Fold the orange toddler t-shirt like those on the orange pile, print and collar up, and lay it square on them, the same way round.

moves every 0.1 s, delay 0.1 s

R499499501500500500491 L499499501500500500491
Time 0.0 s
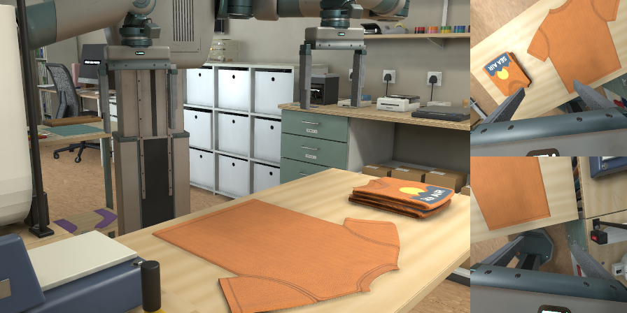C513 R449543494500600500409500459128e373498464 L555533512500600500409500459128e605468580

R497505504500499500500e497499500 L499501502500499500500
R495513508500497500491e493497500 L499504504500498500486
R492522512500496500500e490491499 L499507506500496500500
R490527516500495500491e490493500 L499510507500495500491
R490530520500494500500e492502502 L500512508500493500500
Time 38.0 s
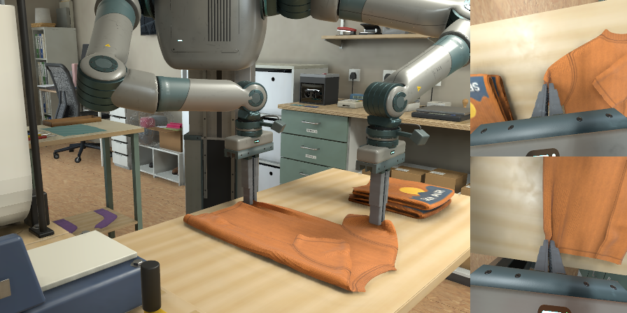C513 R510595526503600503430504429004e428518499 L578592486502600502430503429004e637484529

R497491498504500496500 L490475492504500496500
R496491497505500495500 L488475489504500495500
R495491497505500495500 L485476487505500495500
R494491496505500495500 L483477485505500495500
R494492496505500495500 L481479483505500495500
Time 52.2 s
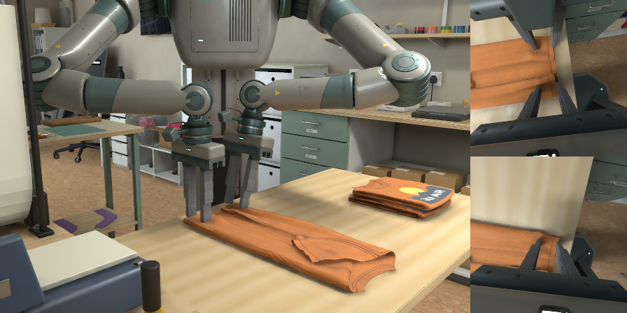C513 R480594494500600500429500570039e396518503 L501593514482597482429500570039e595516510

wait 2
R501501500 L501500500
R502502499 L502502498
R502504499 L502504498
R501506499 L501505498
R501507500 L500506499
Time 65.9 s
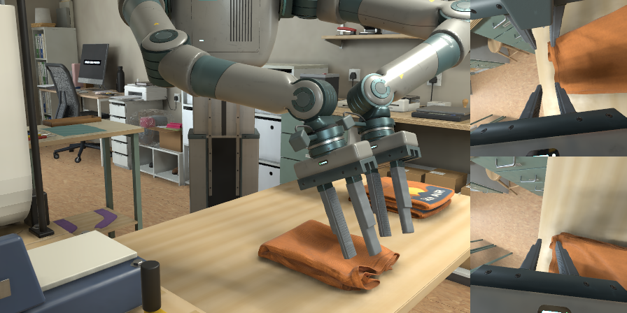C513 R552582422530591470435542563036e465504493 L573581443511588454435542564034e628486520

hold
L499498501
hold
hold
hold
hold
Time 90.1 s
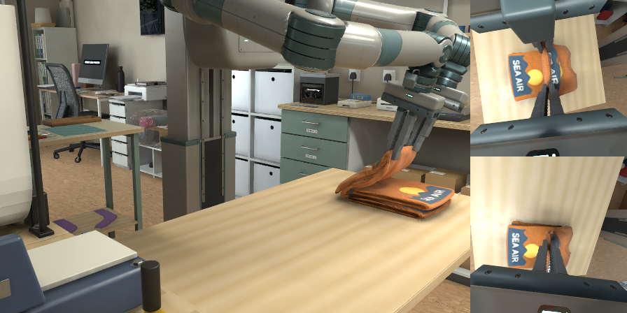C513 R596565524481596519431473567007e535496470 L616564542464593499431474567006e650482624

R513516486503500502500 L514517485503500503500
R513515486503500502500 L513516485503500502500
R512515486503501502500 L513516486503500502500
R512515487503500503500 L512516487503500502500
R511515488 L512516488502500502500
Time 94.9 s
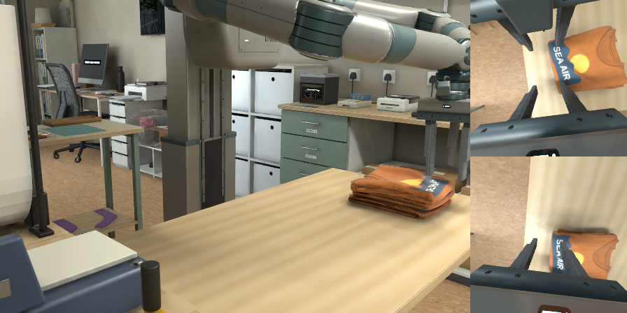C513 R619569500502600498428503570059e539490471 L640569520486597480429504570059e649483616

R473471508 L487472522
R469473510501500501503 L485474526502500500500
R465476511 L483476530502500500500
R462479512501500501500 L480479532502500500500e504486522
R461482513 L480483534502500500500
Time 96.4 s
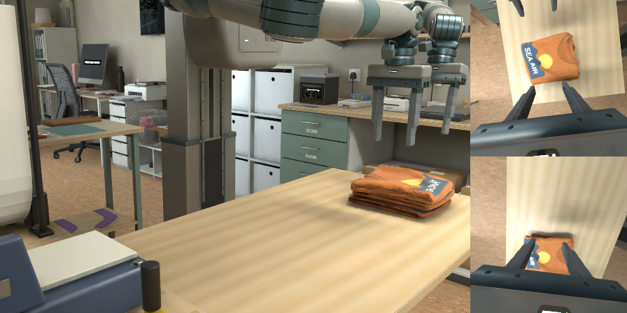C513 R591553509500600500429500570069e523483457 L626553545486598484428501570070e653472637

hold
R493507501
R488515503
R483524505500499500500
R481528506
R480532507
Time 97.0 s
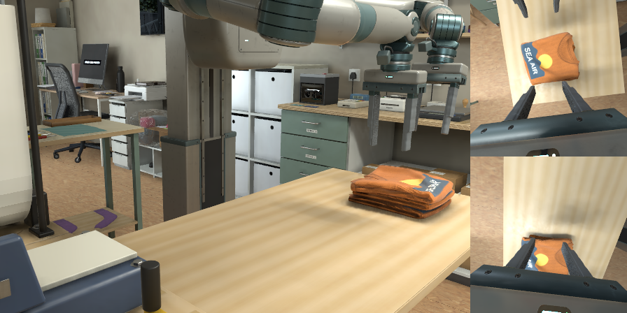C513 R588557509500600500429500570069e522486457 L626553545486598484429501570070e653472637

R481534507500499500500
R482535508
R485534507500499500500
R487532508
R490529507500499499500
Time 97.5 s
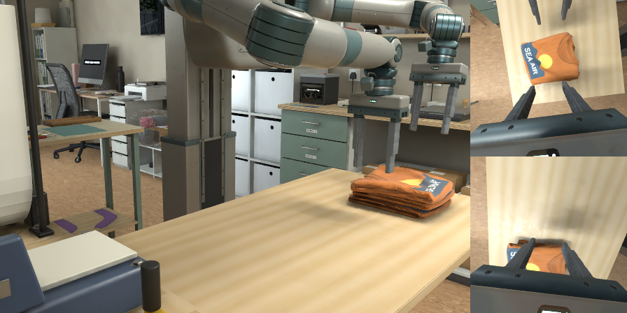C513 R582569512500600500428500569069e518495457 L626553545486598484428501570070e653472637

R493526507
R495524507500499500500
R498520506500499500500
R499516505
R501510504
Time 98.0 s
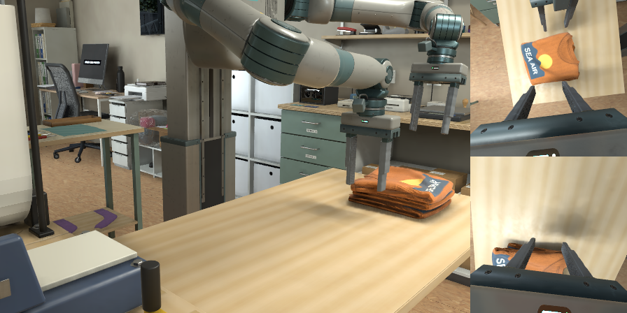C513 R579582515500600500427500568069e517502459 L626553545486598484428501570070e653472637

R502504504
R503500504
R503499505
R504499505
R504499505
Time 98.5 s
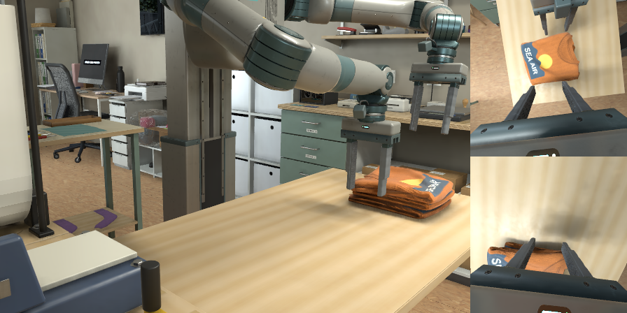C513 R580585517500600500426500568069e518503461 L626553545486598484428501570070e653472637

R504499505
R503499505
R503499505
R503499505
R504499505
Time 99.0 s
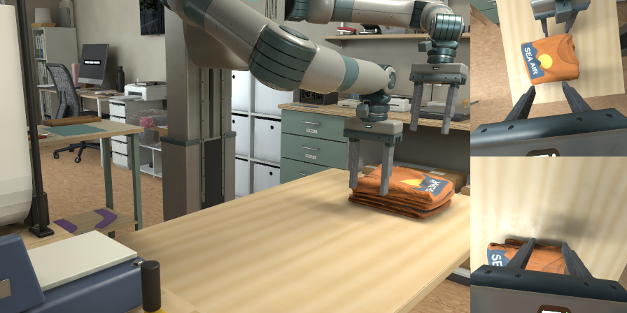C513 R582585519500600500426500568069e520504462 L626553545486598484428501570070e653472637

R504499505
R502499504
hold
hold
R499500500
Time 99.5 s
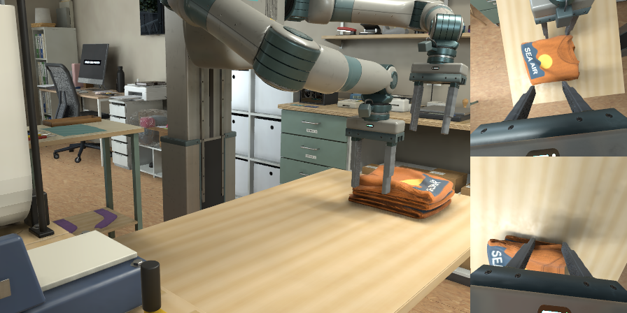C513 R584585521500600500426500568069e522504464 L626553545486598484429501570070e653472637

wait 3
R496498498500499500500
R494497495
R491494492
R489490491
R488485491
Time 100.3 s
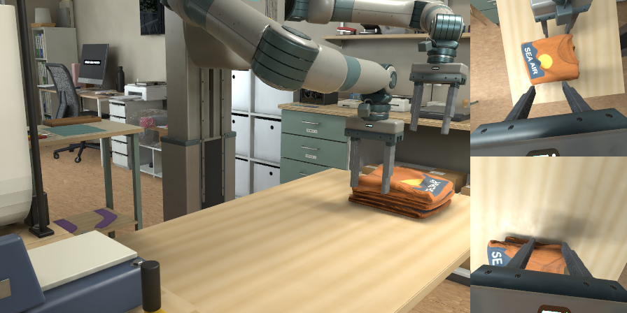C513 R582584519500600500426500567069e521503463 L626553545486598484428501570070e653472637

R488480492e492486489
R488474492e493482488
R488468494
R489463495
R490459497
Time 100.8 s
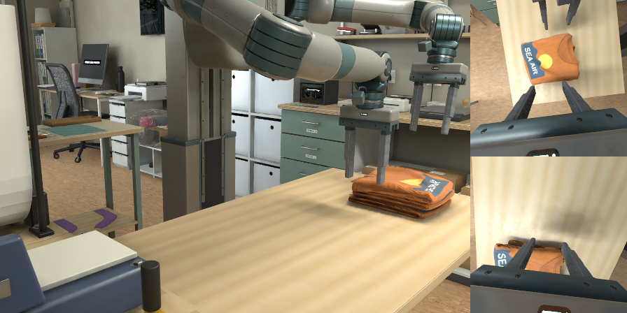C513 R578576516500600500426500567069e517498458 L626553545486598484428501570070e653472637

R491456498
R491456499
R493457500
R494463501
R496474501
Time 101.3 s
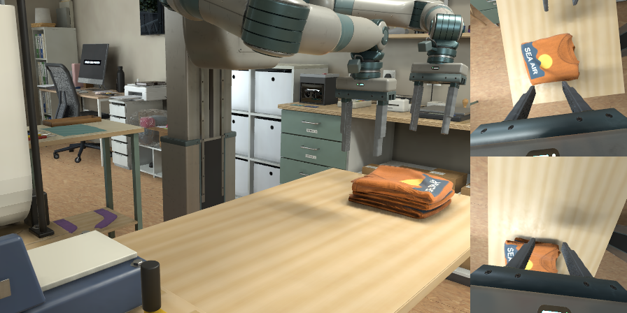C513 R575559515500600500426500567069e516488454 L626553545486598484428501570070e653472637

hold
hold
hold
hold
hold
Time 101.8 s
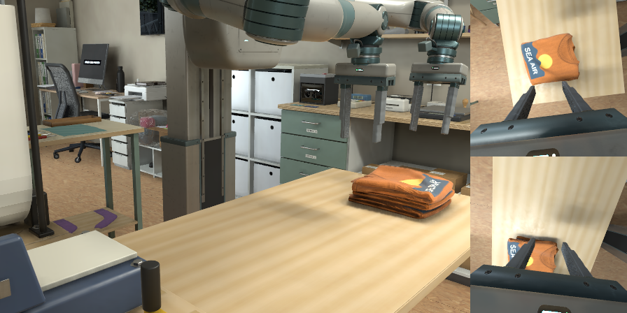C513 R574552515500600500426500567069e516484453 L626553545486598484428501570070e653472637

hold
hold
hold
hold
hold
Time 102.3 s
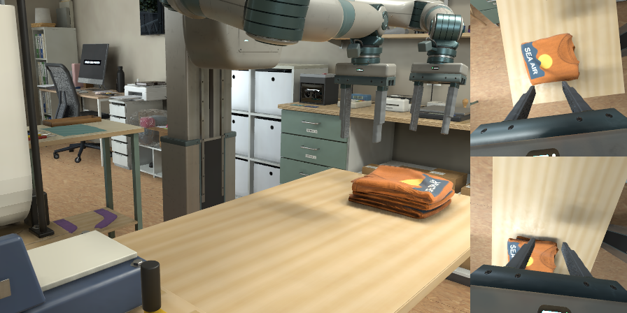C513 R574552515500600500426500567069e516484453 L626553545486598484429501570070e653472637

done
